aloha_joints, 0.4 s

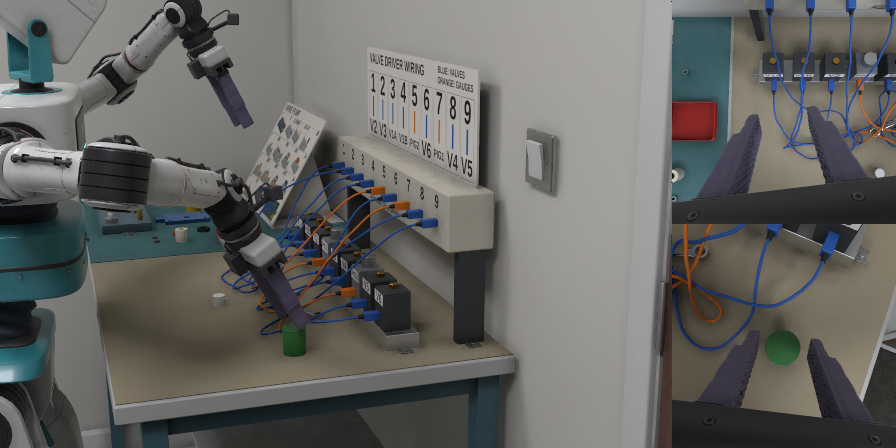R joints 102 60 -115 125 63 -56 54, 479 -209 69, 45 16 -88, 35 -94 0, 52. L joints 105 65 -66 114 90 -107 61, 457 323 324, 43 4 -90, 22 -97 6, 50. Torso joints 375. Base. Camera 264 -1794 626, 18 95 -24, 98 -19 -2
[1.832, 1.132, -1.147, 1.981, 1.569, -1.864, 1.057, 0.39, 1.785, 1.053, -2.011, 2.180, 1.101, -0.970, 0.937, 0.41, 0.375, 0.000, 0.000, 0.000]

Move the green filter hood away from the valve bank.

[1.830, 1.133, -1.148, 1.983, 1.568, -1.862, 1.058, 0.39, 1.989, 1.033, -1.912, 2.229, 1.364, -1.153, 0.943, 0.41, 0.376, 0.000, 0.000, 0.000]
